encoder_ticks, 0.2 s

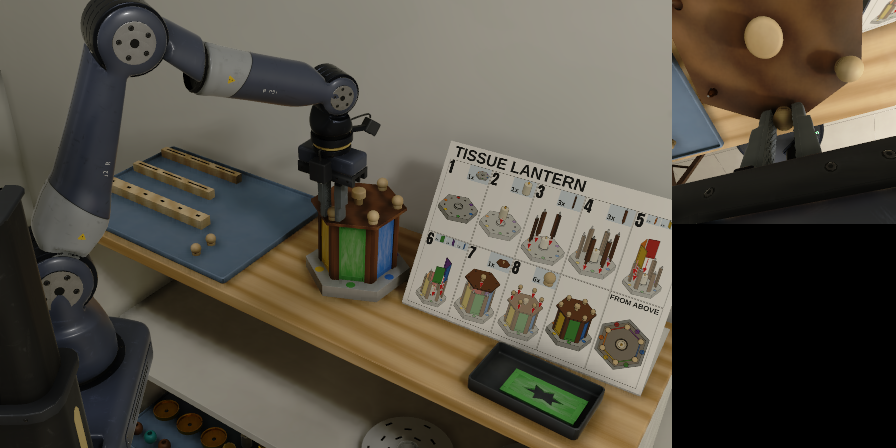R joints 64 30 79 0 70 -27, 267 -419 168, 1 -2 -100, -60 -80 1, 19. Torso joints 422. Base. Camera -862 -384 842, 85 -3 -53, -3 -100 1
2772,2388,2947,2047,2846,1740,19,422,0,0,2048

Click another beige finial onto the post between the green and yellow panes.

2772,2386,2943,2047,2855,1740,0,422,0,0,2048
